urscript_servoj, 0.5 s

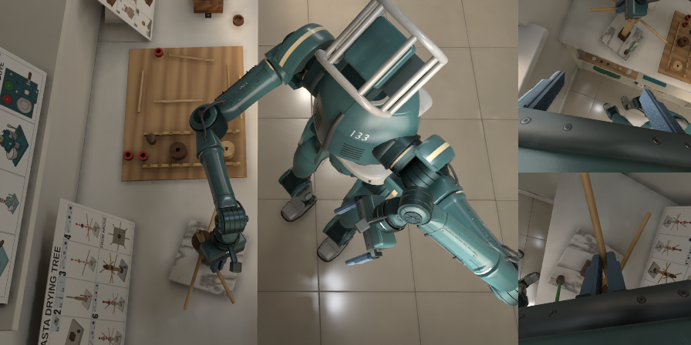R joints 76 7 -72 78 -125 86 -16, 569 40 247, 39 13 -91, 91 -19 37, 9. L joints 133 75 -82 135 -64 89 -144, 313 218 474, 46 -27 -85, -52 -85 -1, 110. Torso joints 491. Base. Camera 652 295 1614, -24 -26 -94, -76 65 1
servoj([1.3262, 0.1307, -1.2516, 1.3652, -2.1869, 1.4970, -0.2723]) # right
rq_move(235) # right
servoj([2.3227, 1.3132, -1.4263, 2.3621, -1.1142, 1.5521, -2.5207]) # left
rq_move(0) # left
set_torso([0.491])
set_base([0.000, 0.000, 0.0000])

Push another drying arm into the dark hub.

servoj([1.3190, 0.1687, -1.2483, 1.4066, -2.1816, 1.5016, -0.2709]) # right
rq_move(255) # right
servoj([2.3225, 1.3119, -1.4265, 2.3618, -1.1146, 1.5519, -2.5201]) # left
set_base([0.000, 0.000, 0.0003])
